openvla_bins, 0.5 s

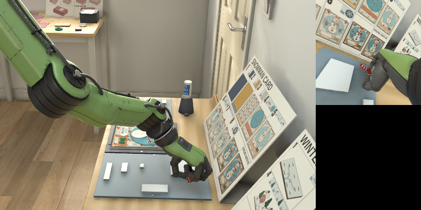R 90 204 983, 4 91 41, 96 8 -28, 13, tips 18 27 107, 17 66 109, 6 44 67, -10 41 60. Base. Camera 645, 2 -89 -45

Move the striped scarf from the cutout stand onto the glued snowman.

128 127 129 128 128 128 26 128 128 128 128 128 128 128 128 128 128 128 129 128 128 148
